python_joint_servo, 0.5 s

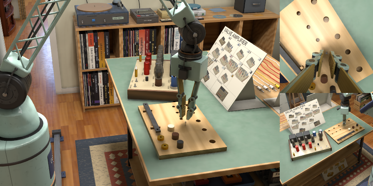R joints 6 30 116 1 35 -53, 689 -72 83, 0 1 -100, 72 -69 0, 17. Torso joints 32. Camera 233 -1270 809, 19 87 -45, 98 -22 0
arm.servo_j([0.112, 0.515, 2.024, 0.010, 0.604, -0.931])
arm.gripper.move(0.017)
torso.move(0.032)

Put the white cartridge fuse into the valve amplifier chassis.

arm.servo_j([0.108, 0.539, 2.036, 0.003, 0.565, -0.922])
